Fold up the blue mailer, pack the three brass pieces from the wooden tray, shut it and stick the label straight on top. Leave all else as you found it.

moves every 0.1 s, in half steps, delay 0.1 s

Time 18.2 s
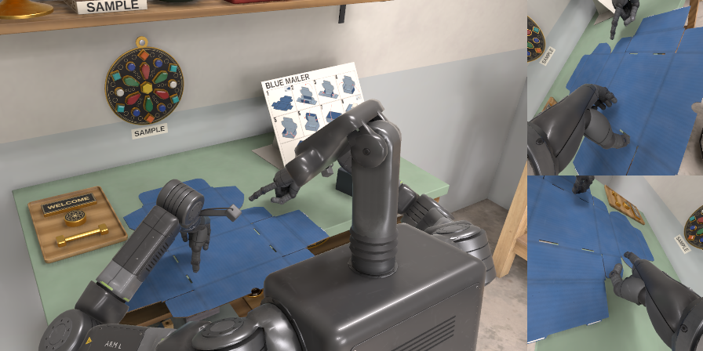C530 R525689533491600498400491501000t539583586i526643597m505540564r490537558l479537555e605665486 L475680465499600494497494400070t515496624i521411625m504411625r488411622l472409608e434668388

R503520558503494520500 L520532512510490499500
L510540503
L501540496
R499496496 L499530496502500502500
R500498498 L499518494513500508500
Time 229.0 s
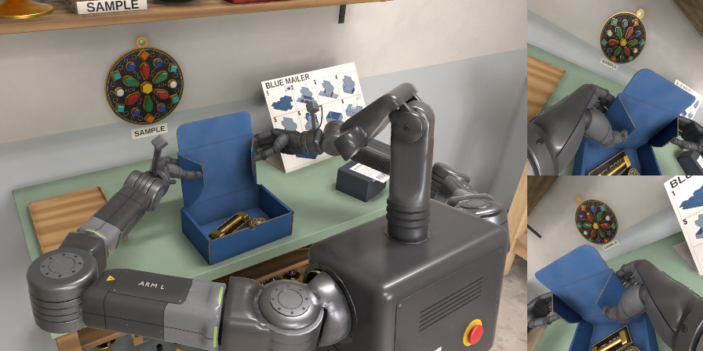C530 R501647532415538465464504593047t515515624i521577625m504577625r487577621l472580610e624654511 L461648506567538564571495430048t515485624i521422626m504423625r488422622l472423609e436628380

R499498504496500499500t500499500i500501500m500495500r500495500l500496500 L501498504496500497500t500496500i500505500m500505500r500505500l500506500
R498498502496500499500t500506500i500498500m500499500r500496500l500494500 L500498502496500497500t500495500i500506500m500505500r500505500l500506500
R498498500t501518498i500492499m500497499r501498500 L500498502t500495500i500506500m500505500r500505500l501505500
R499498496502500500500t502530493i500485497m500494498r501496499l500496500 L504498498502500502500t500495500i500506500m500505500r500505500l501505500
R501500492506500503500t503531491i500484496m500491498l500496500 L509498495507500505500t500494500i500500499m500499500r500505500l500505500
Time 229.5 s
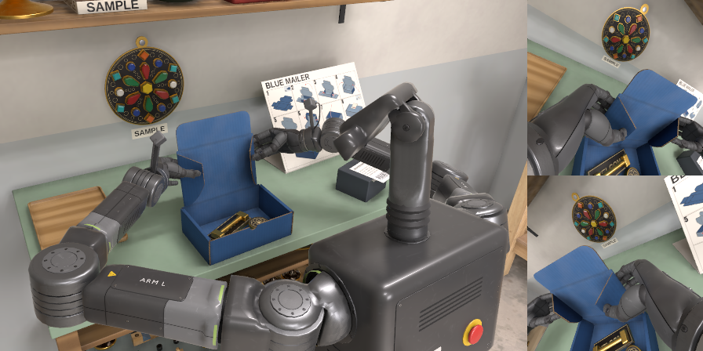C530 R500648533415539463464508593032t515524624i521570625m504571625r488571622l472573610e623654511 L461648508567539563571491430036t515482624i521431626m504431626r488431622l472433609e436627382

R502500486509500505500i499484496m500490498r500497499l500496500 L511498493509500507500t501494499i500503499m500501499r500506500l500502500
R504498483509500507500t501512496i499483495m500491498r500498500l500493500 L513498492509500507500t501492499i500504499m500502499
R502498484509500507500t500507498i499484495m500492498l501493500 L513498492509500505500r500504500
R502498484509500507500t501508498m501493499r500498500l501494500 L513498492511500507500t501493499i500503500m500502500l500501500
R502498482511500507500t501510497i500488497m501494499r500498500l500495500 L511498493511500507500t501494499i500502500m500502500r500502500l500502500
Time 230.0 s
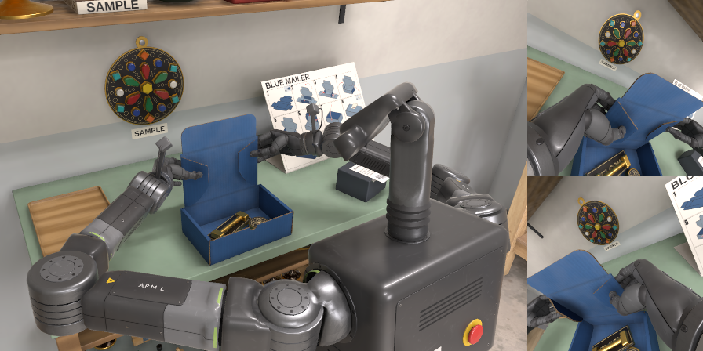C530 R500648531414538466464501593001t516543619i520558622m504560623r488567621l472565610e624656510 L463648506565538566571499430028t514478624i521436625m504434625r488437622l473436609e436630380

R499500480511500507500t501511496i500488496 L511500493511500507500t501494499i500502500m500502500r500503500l500503500
R497500480511498507500t501512496i500486496m500493498r500498500l500497500 L511498493511500505500i500502500m500502500
R498500482509498507500t501513495i500486495m500492498l500497500 L513498492509500505500t501496500i500502500m500502500r500502500l501500500
R498500482509498507500i500485495m500492497r500498500 L513498492509500505500t501495500i500503500m500503500r500502500l500501500
R500500482509500507500t501515494i499485494m500491497l500498500e503512494 L511500494511498507500t501494499i500504499m500503500r500503500
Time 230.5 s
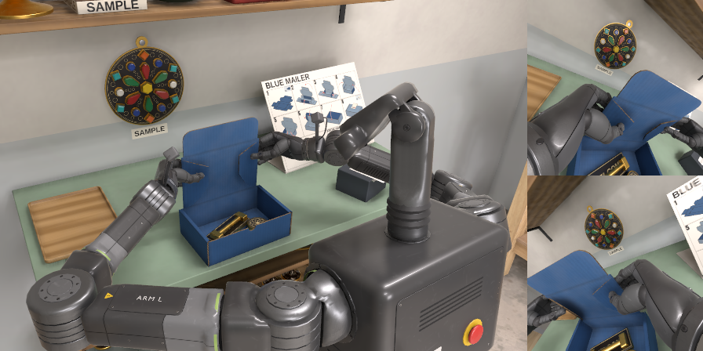C530 R501648528412535470464490593000t516542621i521557624m504558624r488564621l472558610e626660508 L466648505563535569571510430019t514472623i521440625m504437625r488440622l473438609e436638378

R498500482509500505500r500498500l500498500 L509500495509498505500t501493499i500505499m500504500r500502499l500501500
R498500484509500505500 L509498495509500505500t501492498i500505499m500504499r500503499
R496500486t501516494i500484494m501491496r500498500 L505498495t501492498i500505499
Lt502492498i500506499m500503499
Lt502492498i499506498m500503500r500502499
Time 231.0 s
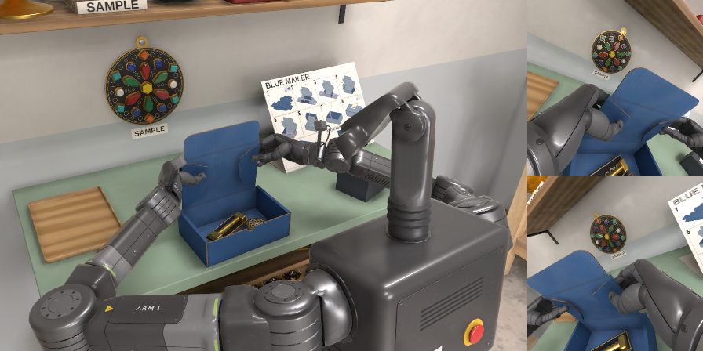C530 R501648526410534472465483592000t515542621i520557624m504558625r488561621l472556610e627662507 L468648504562533571570517431007t515465622i521444624m504442624r488443622l473439609e436643377

Rt501516493i500483493m500490495r500498500l500499500 Lt502491498i499507498m500503500
Lt502489497i499508497m500503499r500503499
R495500491t500508497i500491497m500495498r500499500 Lt502487496i500509497m500504499
R496500484500498500500t499500500i499500500m501500500r500501500l500501500 Lt502486496i500510497m500505499l500501500
R495502480t500499500i499501500m501501500r500502500l500502500 Lt503485495i500511496m500505498
R495502478t500498500i499501499m500501499r500502500l500503500 Lt503483494i499511496
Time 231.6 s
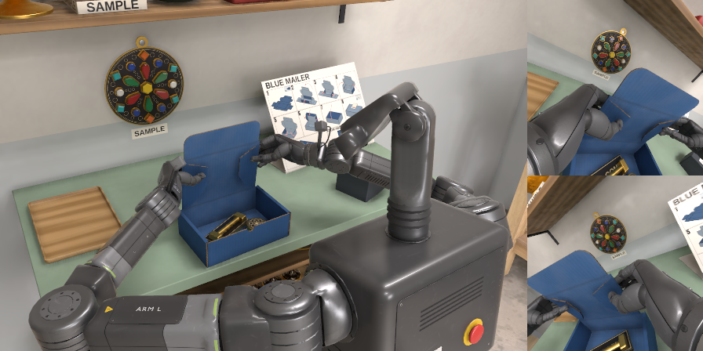C530 R501648525410534472465483592004t515541622i521560626m505560626r488562621l472556610e627662507 L467648503562533571570517431005t514465623i521446625m504445625r487444621l473439609e436643376

R497502480500498500500t500498500i499500499m500501499r500502500l500503500 Lt503481493l500501500
R497500478t500497500i499500499m500501499r500502500l501503500 Lt503480492i499511495m501505498
R497502478498496500500t500488501i500506499m500506499r500507500l501513499
R495502476t501479502i501513499m499513499r500511500l503521498 Lt504478492i499512495r501503499l500501500
R509500489t501472501i501518499m499516499r500518499l503522498 Lt504478491i499513494m500506497
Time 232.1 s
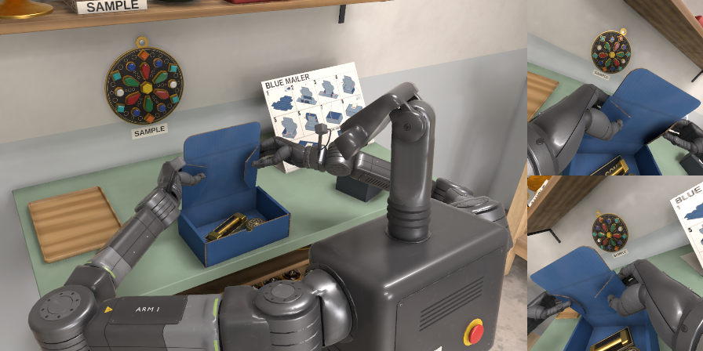C530 R501649522411534471463483591027t515528623i520570625m505571625r488572622l472571609e627663507 L467648503562533571570517431004t514464623i521446625m505445625r487443622l473440609e436643376

R529498508t501475500i501516499m499515499r500516499l503516498
R552498532t501482499i500507500m500506500r500507500l501507500 Lt504477490i499516493m500508496r500504499l500502500
R559498539t500498501i500498501m500499501r500498501l499499501 Lt504476490
R548486546501502490500t499508501i500495501m500496501r500494501l498496501
R527466553503504473500t499510501l499496501
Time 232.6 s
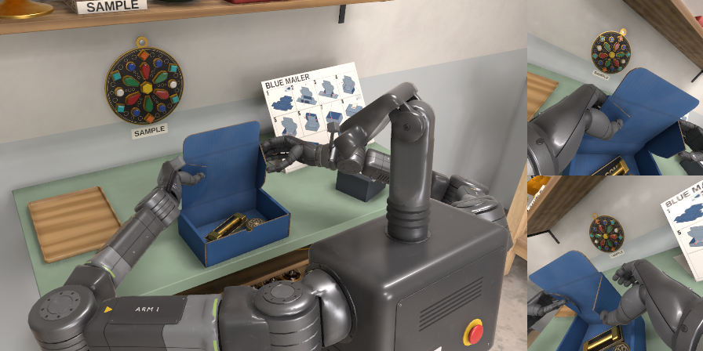C530 R510649527411534470463483591061t516505624i521582625m504582625r488583622l473585609e635660506 L467648504562533571570518431004t514464623i519445625m504445625r487443622l472441610e436643377

R505444558505506457500t500507500e470406534 Lr501505498l501503499
R489436556505508449500t500503500e438402538
R474430550509508444500
R463432541513506444500
R448430521521500447500
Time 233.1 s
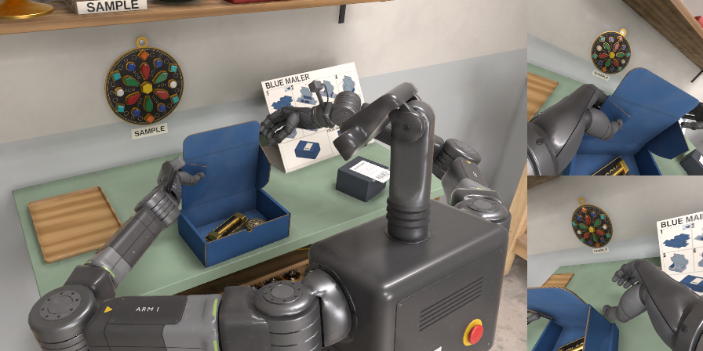C530 R508635542432570478463494593051t515514624i521579625m504580625r488580622l473582609e622634514 L467648504562533571570518431004t514464623i519445625m504445625r487444622l472441609e436643377

R429436493530494454500 Li501517493l500501500
R412438471537488459500
R406444462540486463500
R407452454538486465500e378424463
R410466447532490468500e381430453
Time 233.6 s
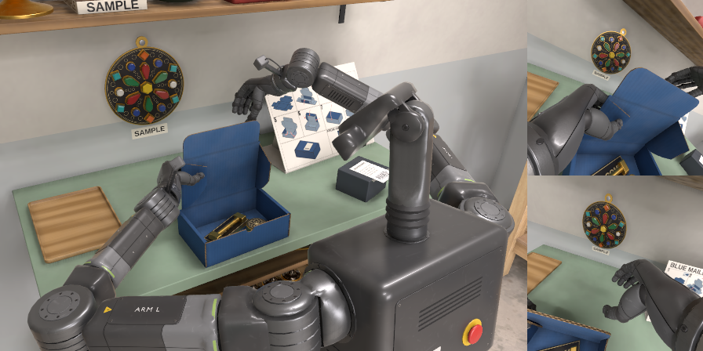C530 R488622537464593498451483585050t515514624i521579625m504580625r488580622l473582609e591614510 L467648504562533571570518431004t515464623i520446625m504445625r488444622l472441609e436643377

R416480440526494468500
R421494434518498471500
R433500432515502474500 Lm501508495r500504499l500502499
R449502432511502478500
R474502441506502485500
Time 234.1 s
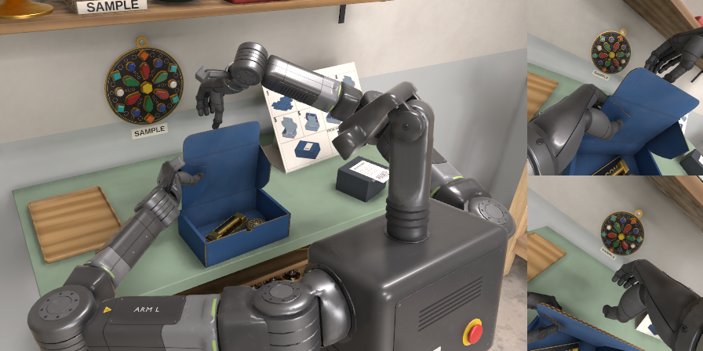C530 R470621522487598513445482581050t515514624i521579625m504580625r488580622l473582609e566604495 L467648504562533571570518431004t515464623i520446625m504445624r487444622l472441609e436643377

R502504455501500492500
R520504465495500495500
R526504466491500495500e511496507
R526508466489500493500e507496505
R524512467487500492500e504500503
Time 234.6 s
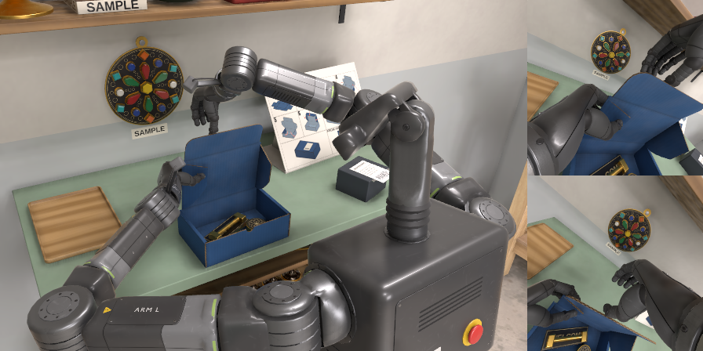C530 R473622512494599509444489582047t515517624i521579625m504580625r488580622l473582609e565602495 L468648503562533571570518431004t514465623i520447625m505445624r487444622l472441609e436643377

R522518471485500490500t500496500e498504502
R520520471482500488500t500494500
R519526473480498488500t500491501 Lt505473489i500512494m500506498l500501500
R517532476480498488500t500489501
R516536482482500488500t500487501
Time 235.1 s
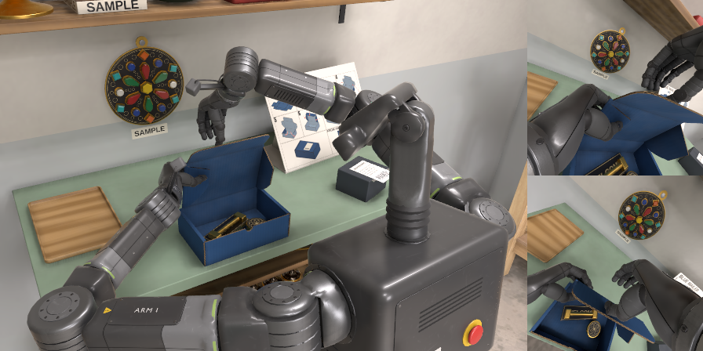C530 R478627505503600495444506582043t515522623i521579625m504580625r488580622l473582609e565604495 L468648503563533571570517430004t513467624i521449624m504446624r487444622l472440609e436643377

R510542487487500490500t500485501
R507544491491500493500t500484501 Lt507472488i499510495l500503499
R502546498t500485501
R499546506496500497500
R496544513494500497500
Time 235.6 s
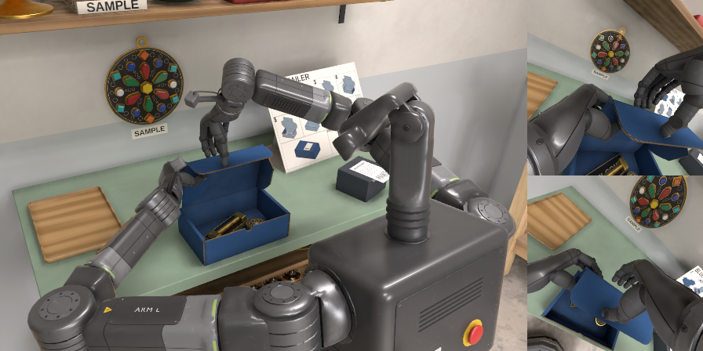C530 R479636504508599488444515582057t515508625i521579625m504580625r488580622l473582609e564608496 L468648503562533571570518430004t514466623i522448624m504446624r487444622l472440609e436643377

R496534513494500497500t500499500 L500496500
R497520506t499502500
R500508502t499505500
Rt499506500
Rt500507500 Li498513494m500507496r501505498
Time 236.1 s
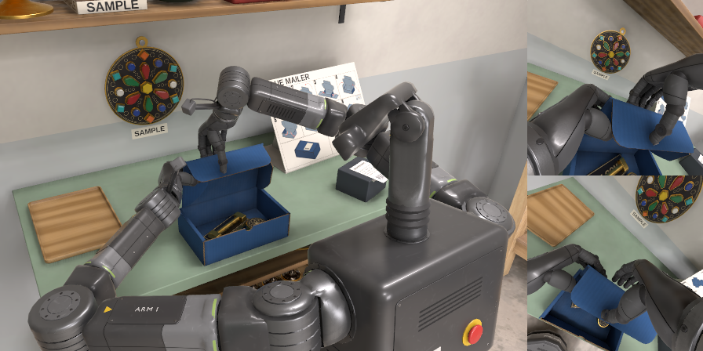C530 R478642505511598484445519581058t515506624i521579625m504580625r488580622l473582609e563612496 L468648504562533571570518431004t514466623i522448624m504446625r487443623l472440609e436643377

Rt500508500
Rt500509500
Rt500509500
Rt500510500
Rt500510500
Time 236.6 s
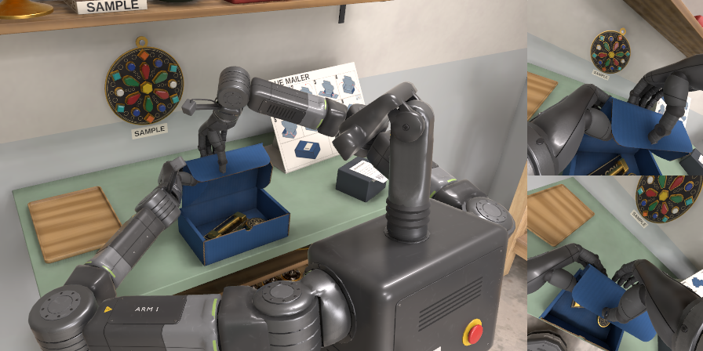C530 R478642505511598484445519581055t515510624i521579625m504580625r488580622l473582609e563612496 L468648504562533571570518431004t514466623i522447625m504445624r487443622l472440609e436643377

Rt501510500 L502498500500500500500
Rt501510499
Rt501510499 L504498498
Rt501510499
Rt501505500i500499500r500496500l500496500 Lt504484495i498509496m500505498r500503499l500501500
R502504502t501509499i500496500m500498500r500494500l500494500 Lt501497499i500502499m500501499r500501500l500501500
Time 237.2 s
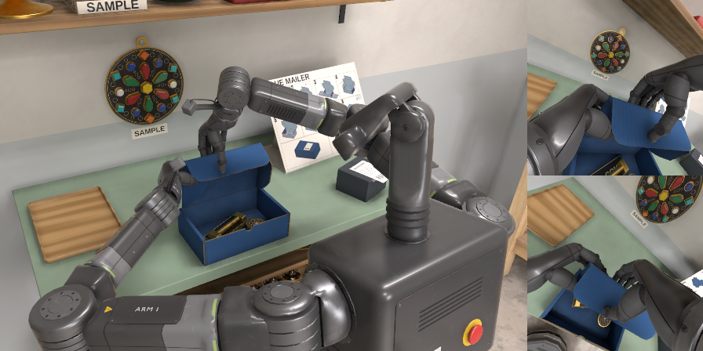C530 R478642505511598484445519581051t515513624i521579625m504580625r488580622l473582609e563612497 L467648504562533571570518431004t515465623i522447625m504445624r487444622l473440609e436643377

R502506500500502500500 Lt500501500i500499500m500499500r500499500l500499500
R504508498t501508499l500498500 Lt500501500i500499500m500499500r500498500l500498500
R504508498500502500500 L502498498t500502500i500498500m500498500r500498499l500498500
R504510498500502500500 L497502494498498500500t500502500i500498500m500498500r500498500l499497500
R504510498r500498499 L488504487t501508500i500490500m500491500r500491499l499492500
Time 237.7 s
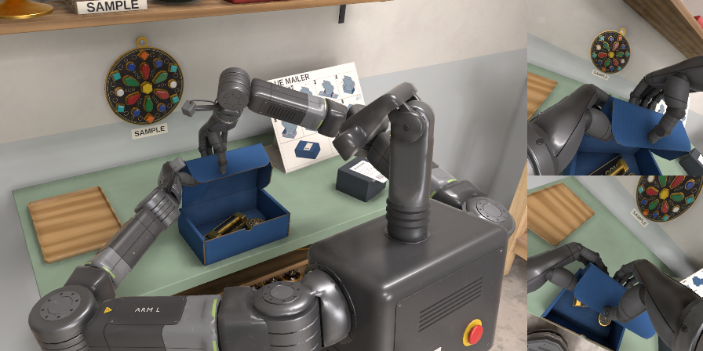C530 R478642504511598484445520581049t514514624i521577625m504578625r488575622l473576609e563612497 L467649504562533571570518431009t514468623i522445625m504443625r487441622l473438609e436644377

R504512498500502500500 L473502477t501514500i500485500m500486500r501491499l500488500
R504510498500502500500 L460498469t501520500i499481500m500484500r501488499l499485500
R503510496t502506500i500499500r500500501 L449496464t501519500i499485501m500486501r500485500l500488500
R505508495498502500500t502504500 L448496456498494500500t501514499i499491500r500489500
R505508495t502503500i500501500m500501500 L447492446492484501500t500501500
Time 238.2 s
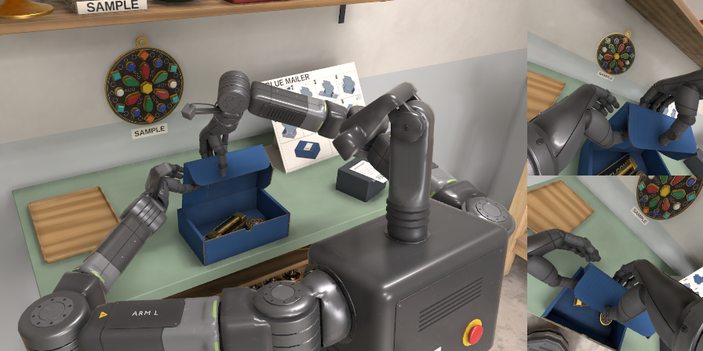C530 R479644503511598483446520582048t514514624i521577625m504578625r488575622l473576609e563613497 L458649497561533572571517431054t515492624i522422626m504423625r488423622l472420610e436638367

R503508496498502500500r500498499 L447490434486474504500t499493501
R503508496i500499500 L446486426481464507500t499491501e509478428
R505508495500502500500t502506500i500497500m500499500 L448486422479460507500e511478432
R507510493504504501500t503508500r500499500 L450486422479458507500e513480442
R510514487511504507500t503509500i500496500m500498500l500499500 L457490435483466506500e512488454
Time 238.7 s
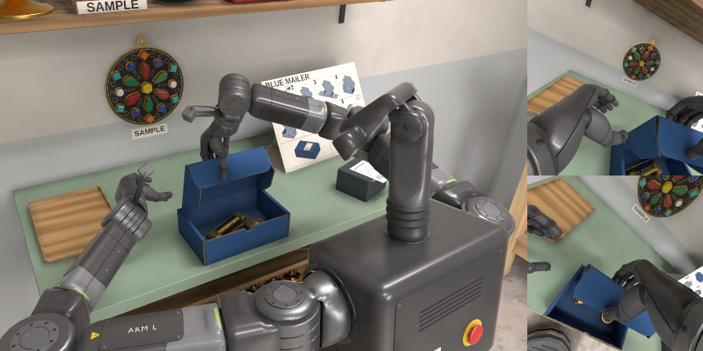C530 R479645502511598483448521583049t514514624i521578625m504579625r488575621l473576609e564614498 L443647480539545580586512451051t515486624i521420625m504421626r488420621l472418610e438634350

R515520476520502514500 L477492463491480505500
R520524469529500518500
R524532465533500522500t503508499r500499500 L502500502498500500500
R522536467535500524500t503507500i500498500
R520538469535500522500t503506500i500499500
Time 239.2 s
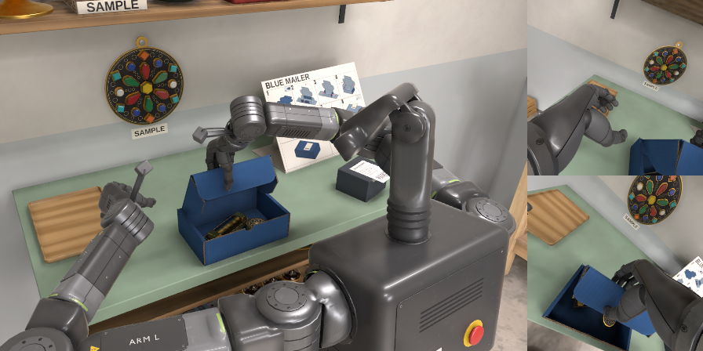C530 R483650496497600504447495585049t514513624i521577626m504578625r488575621l472575609e571617503 L438647473528552581591511461050t515486624i521420625m504421626r488420621l472418610e439633347

R518540471535500522500m500501500e507510505
R517542474535500522500e500510502
R515542476535500522500t504509500m500500499
R515546478535502522500t503511499i500497499m500498499
R512544482535502522500m500498500
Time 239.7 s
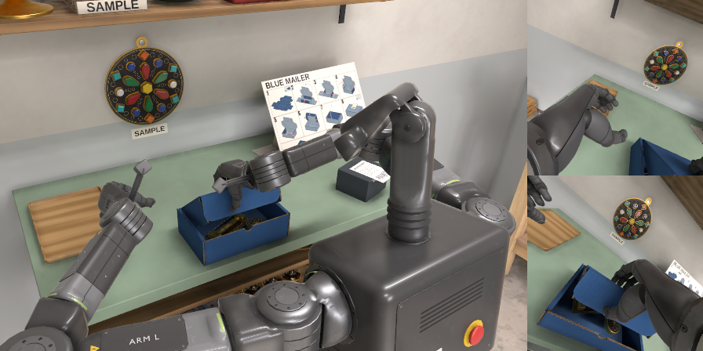C530 R487659490480592533451461578050t514513625i521577626m504578625r488575621l472575609e571620504 L438647473528552581591511461050t515486624i521420625m504421626r488420621l472418610e439633347

R510542487531500520500
R509532491524500517500
R505518495
R502506500504500503500i499496500
Rt502509499
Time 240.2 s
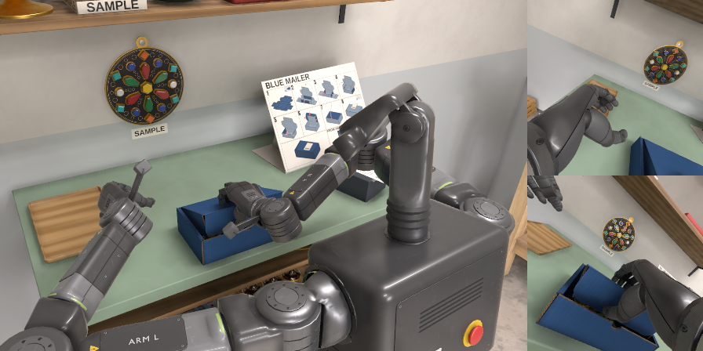C530 R488666488469580551458441568049t515514624i521578625m504578625r488576622l472575609e567624502 L438647473528552581591511461050t515486624i521420625m504421626r488420621l472418610e439633347

Rt502508500i499497500r500499500 L504498499
Rt502507500i500497500
R498504500496502499500t502506500m500499500
R496506501494504497500e494500497
R498504498483502490500
R500500498474500485500i500498500
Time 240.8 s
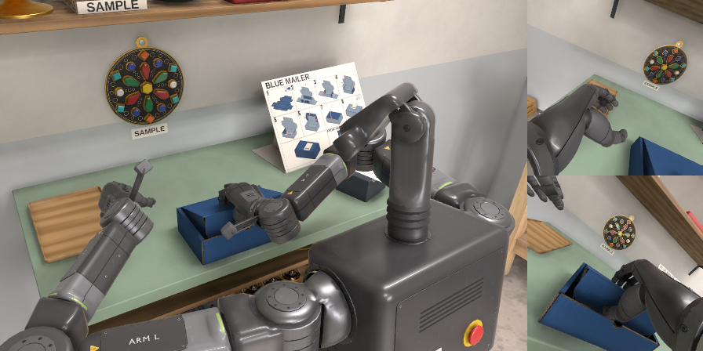C530 R488666488472584547457445571049t515514625i521577625m504578625r488575622l472575609e567624502 L438647473528552581591511461050t515486624i521420625m504421626r488420621l472418610e439633347

R502500498467500480500t501505499i500499500
R502506498465500480500t500504499e511502507
R502512498463500481500m500499500
R504516498465500480500t499506500m501498500
R503520496472500484500
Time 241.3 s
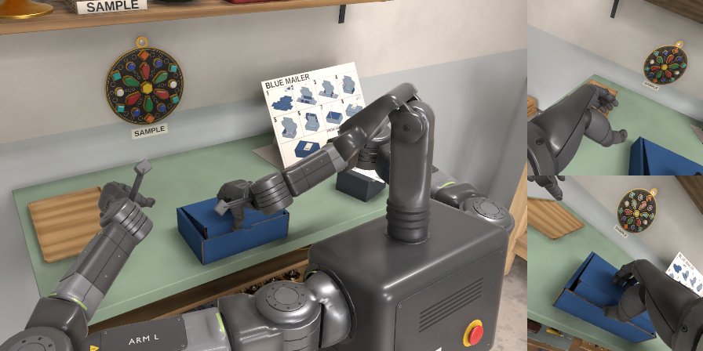C530 R489669486488597521450476583047t516516624i521577625m504579625r488575622l472575609e570625504 L438647473528552581591511461050t515486624i521420625m504421626r488420621l472418610e439633347

R503520496480500488500i500499500m500497500l500499500
R503516496l500498500
hold
Rt501500500
R502506502
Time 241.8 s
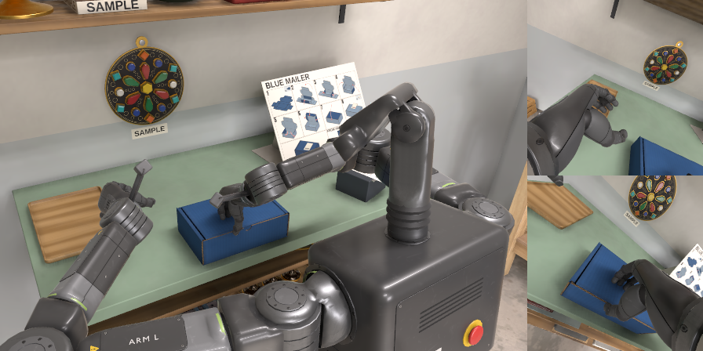C530 R489671485493599513449485585045t515518624i521576625m504579625r488575622l472573609e570627504 L438647473528552581591511461050t515486624i521420625m504421626r488420621l472418610e439633347

hold
R502502500498500500500t500501500
hold
Rt500501500e500486498
R502502500e499460496
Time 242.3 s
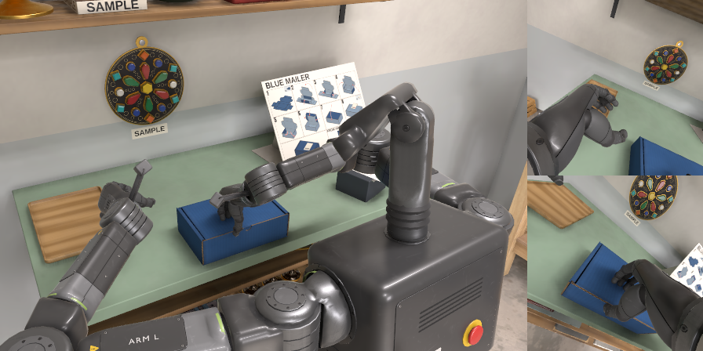C530 R489672485493599512449486585045t515517624i521576625m504578625r488575622l472573609e570627504 L438647473528552581591511461050t515486624i521420625m504421626r488420621l472418610e439633347

Re499436490
Re498428486
Re497422480
R504498499500500500500e495428476
R504482501t501513498i500494499m500496499r500498500e499436478
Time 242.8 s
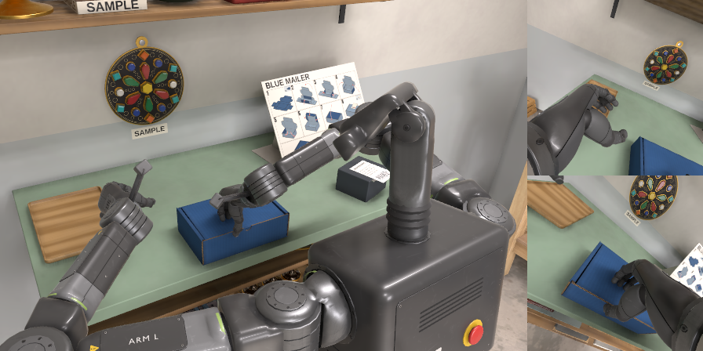C530 R489672485493599512449486585045t515517624i521576625m504577625r488575622l472573609e570609500 L438647473528552581591511461050t515486624i521420625m504421626r488420621l472418610e439633347

R504454503t501519497i500491499m500494499e508450487
R518436518502500502500t501520496i500491498m500494499r500498500l500499500e533460502
R544440541507500505500t501513497i500493499m500494499r500498500e557472517
R550460546509500505500t499491502i500503501m500501501r500499500e561482522
R532482528i500504502m500499502r500498500l500499500e534492512
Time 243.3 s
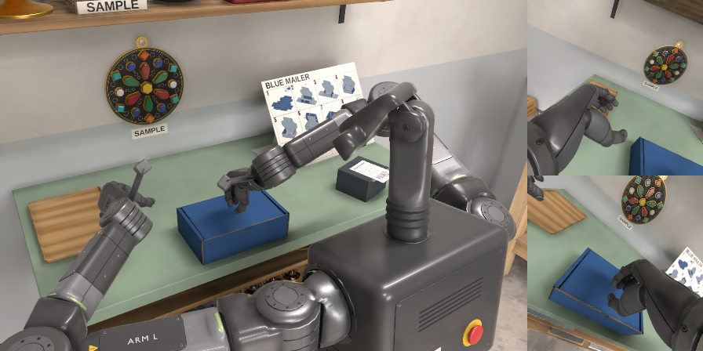C530 R495661492491598515449482584017t516535621i521566624m504569624r488572622l472573609e580600502 L438647473528552581591511461050t515486624i521420625m504421626r488420621l472418610e439633347

Rt499489503m500500501r500498500
R500498498
hold
hold
hold
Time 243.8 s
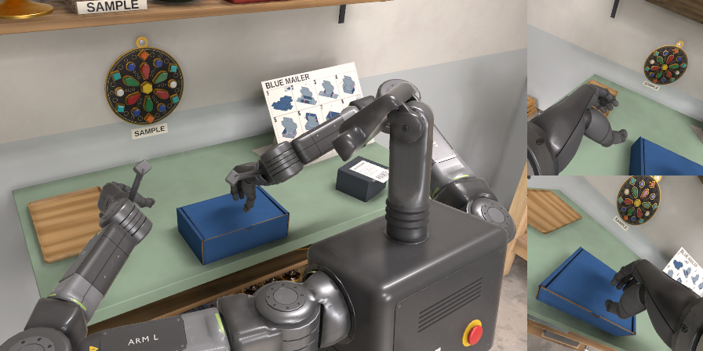C530 R496660493491598516449481584030t515524624i521569626m504569625r488570622l472572609e581599502 L438647473528552581591511461050t515486624i521420625m504421626r488420621l472418610e439633347

R534490530504500503500
R564484560511500505500
R583478582513500506500e602496527
R585478582513500506500e606498521 L504496499
R583476580513500508500e609506516
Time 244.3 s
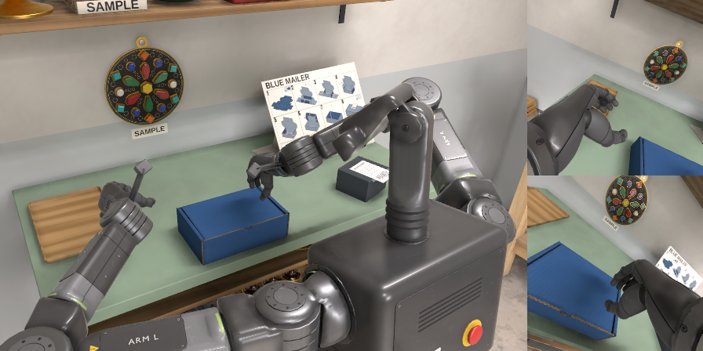C530 R509657507487596523450473582030t515524624i521569626m504569625r488570622l472572609e599599507 L438647474528552581591511461050t515486624i521420625m504421626r488420621l472418610e439633347

R583478580515500508500e615516513
R587484580518498512500e622524506
R593490579522496515500e629538499
R603496575529494520500e642556490
R610506570535492524500e650574477
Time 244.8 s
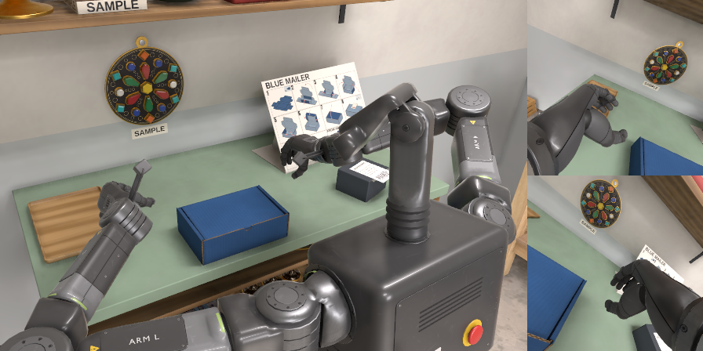C530 R531653528475588539453453575030t515524624i521569626m504569625r488570622l472572609e631607508 L438647473528552581591511461050t515486624i521420625m504421626r488420621l472418610e439633347

R615512560538490525500
R620516551535488524500
R620520537529488520500
R620522525525490519500
R621522513518490516500
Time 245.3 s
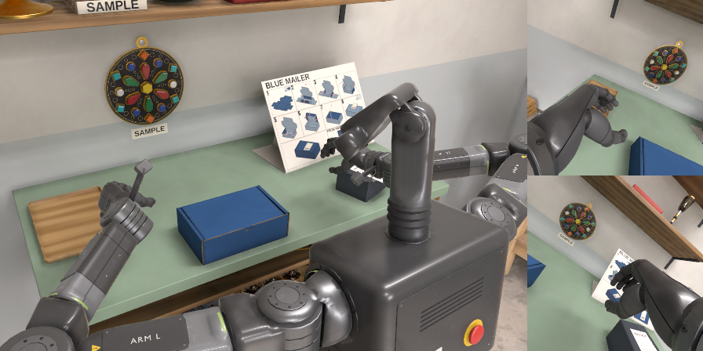C530 R556657539457570556457429556030t515524624i521569626m504569625r488570622l472572609e662625496 L438647473528552581591511461050t515486624i521420625m504421626r488420621l472418610e439633347

R620522505516488512500
R619522501514488512500e581560364 Le500500502
R615524501513488510500e559578363
R597522500509490509500e535596379
R577516500507492505500e507618396
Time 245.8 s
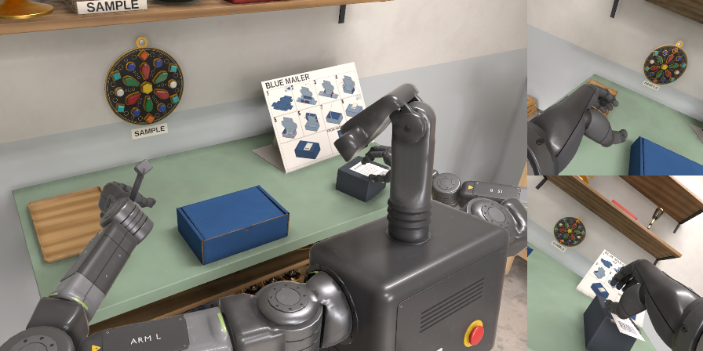C530 R587662541443557560461418541030t515524624i521569626m504569625r488570622l472572609e687647458 L439646473528552581591511461050t515486624i521420625m504421626r488420621l472418610e439632347

R564516500505494505500e474654405
R565516502507494505500e440678409
R581526504509492507500e415672420
R583530505514488512500e414630447
R550540516518490518500e419598480
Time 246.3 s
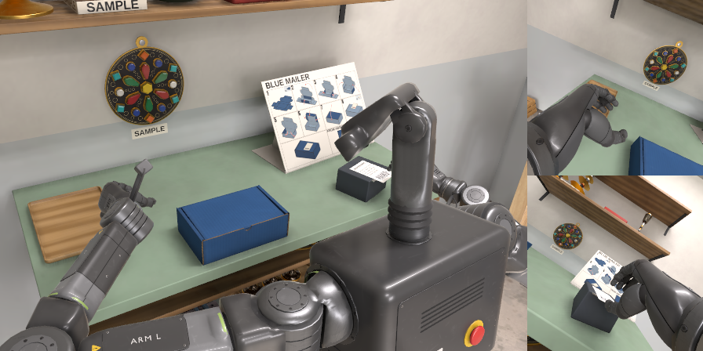C530 R603667541437550560464414535030t515524624i521569626m504569625r488570622l472572609e677679440 L438647473528552581591511461050t515486624i521420625m504421626r488420621l472418610e439633347

R511542525519494520500e430570507
R492530519e459538511
R495510509504500503500e486510504
hold
hold
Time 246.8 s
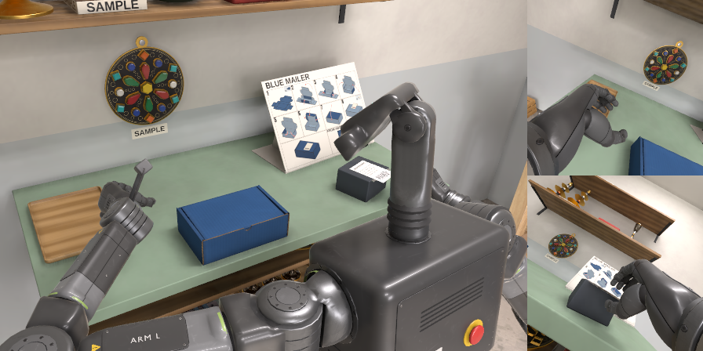C530 R606673545430537562472407524030t515524624i521569626m504569625r488570622l472572609e664694439 L438646473528552581591511461050t515486624i521420625m504421626r488420621l472418610e439632347

hold
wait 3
R500498502
hold
hold
hold
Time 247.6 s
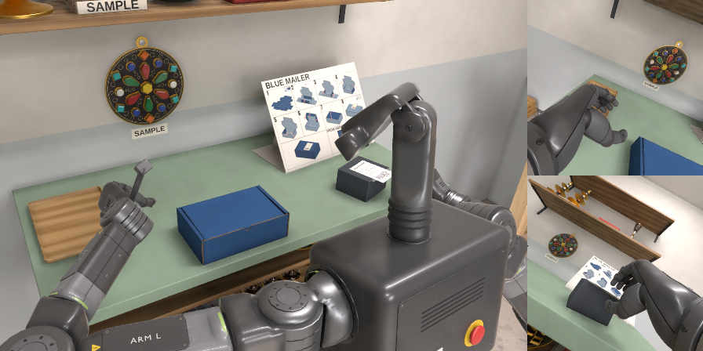C530 R606674545431537561472407525030t515524624i521569626m504569625r488570622l472572609e664694439 L438647473528552581591511461050t515486624i521420625m504421626r488420621l472418610e439632347

R489498509t500504500i500495500m500496500r500496500l500496500e506496511
R476498519t500506500i500494500m500495500r500495500l500495500e509490525
R469500526i500494500m500495500r500495500l500495500e510486533
R471500524t500505500i500494500m500495500r500495500l500495500e502494530
R480498517t500504500i500494500m500495500r500495500l500494500e495502521
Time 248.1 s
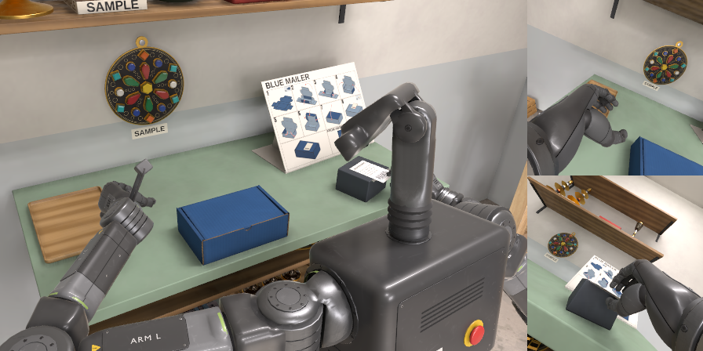C530 R601674550430537561472407525017t515530624i521562626m504563625r488564622l472566609e665692444 L438646473528552581591511461050t515486624i521420625m504421626r488420621l472418610e439632347

R491498509t500504500i500494500m500495500r500495500l500494500e489508511
Rt500504500i500494500m500495500r500495500l500494500
Rt500504500i500494500m500495500r500495500l500494500
Rt500505500i500494500m500495500r500495500l501494500
Rt500505500m500495500r500495500l501495500
